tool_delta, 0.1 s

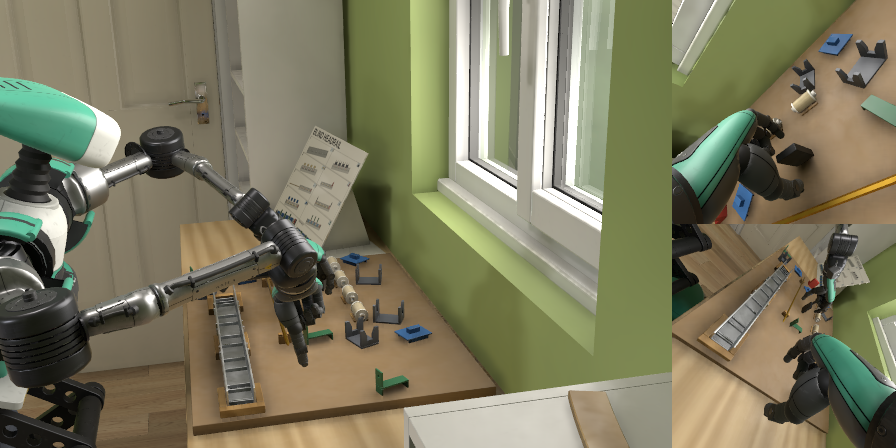R -78 545 1140, 16 99 3, -18 0 98, 44, tips 15 6 125, 15 87 125, 6 44 74, -10 40 66, -21 39 60. L -79 622 1548, 0 99 13, -97 3 -24, 44, tips 15 -6 124, 15 -87 125, 6 -44 74, -10 -40 66, -21 -39 59. Base. Camera 686, -1 30 96, 100 4 0

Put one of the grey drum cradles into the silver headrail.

R500500500500500500499t500500500i500500500m500500500r500500500l500500500 L498499484500500500499t500500500i500500500m501500500r500500500l501500500 B500500500
